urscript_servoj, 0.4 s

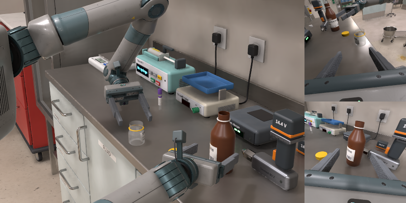R joints 66 25 -79 91 -65 18 -48, 683 138 76, 23 95 -20, 97 -24 0, 102. L joints 112 33 133 126 77 99 160, 381 384 34, 56 -76 -34, -81 -59 0, 90. Torso joints 679. Camera 827 -852 613, -28 89 -37, 96 29 -2
servoj([1.1591, 0.4446, -1.3777, 1.5833, -1.1291, 0.3137, -0.8377]) # right
rq_move(52) # right
servoj([1.9632, 0.5738, 2.3158, 2.2017, 1.3385, 1.7345, 2.7898]) # left
rq_move(76) # left
set_torso([0.679])

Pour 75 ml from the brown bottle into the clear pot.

servoj([1.1916, 0.3013, -1.4280, 1.4601, -1.1640, 0.2644, -0.7926]) # right
servoj([1.9473, 0.4583, 2.4211, 2.2537, 1.3794, 1.6835, 2.7662]) # left
